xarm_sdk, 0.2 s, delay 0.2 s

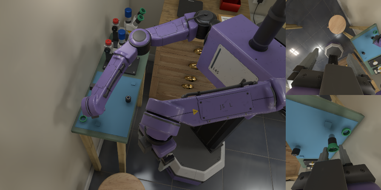R 622 -278 93, -10 -45 -89, 97 -26 2, 37. L 578 113 404, 0 0 -100, 0 -100 0, 94. Camera 749 259 1012, -34 -44 -83, -85 53 6
right.set_servo_cartesian([621.7, -278.2, 93.5, 178.6, 27.6, 74.3])
right.set_gripper_position(330)
left.set_servo_cartesian([577.9, 112.9, 403.7, -180.0, 0.2, 0.0])
left.set_gripper_position(850)

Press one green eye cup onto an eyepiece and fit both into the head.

right.set_servo_cartesian([559.9, -290.0, 154.4, 174.9, 14.5, 58.4])
right.set_gripper_position(240)
left.set_servo_cartesian([575.5, 113.4, 404.9, -180.0, 0.0, 0.0])
